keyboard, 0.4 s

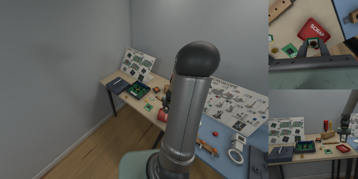R 247 653 407, 0 100 0, 37 0 -93, 34. Head -5 46. Camera 740, 0 72 70, 100 0 0

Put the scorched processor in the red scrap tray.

> f12 s2 x32
